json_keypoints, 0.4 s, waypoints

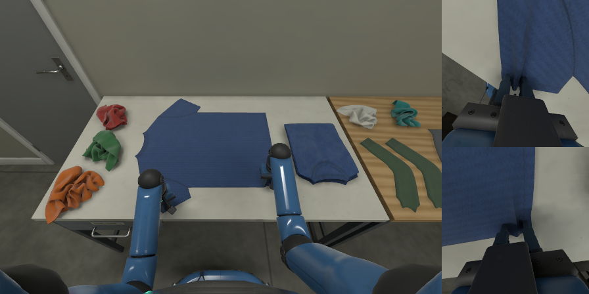R 520 -214 834, 0 0 -100, -1 -100 0, 32. L 411 226 835, 0 0 -100, 53 -85 0, 23. Base. Head 0 52. Camera 104 0 1625, 62 0 -79, 0 -100 0
{"right": {"points": [519.4, -213.1, 954.4, 519.9, -187.5, 834.3, 519.2, -239.6, 834.5]}, "left": {"points": [410.8, 226.5, 954.5, 422.1, 208.2, 834.5, 399.4, 244.8, 834.6]}, "base": [0.0, 0.0, 0.000], "head": [-0.002, 0.907]}

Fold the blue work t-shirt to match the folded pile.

{"right": {"points": [519.4, -206.7, 951.1, 519.5, -184.7, 831.1, 519.1, -228.6, 831.1]}, "left": {"points": [413.8, 221.7, 951.2, 421.7, 209.0, 831.2, 405.9, 234.4, 831.2]}, "base": [-0.1, -0.1, 0.000]}
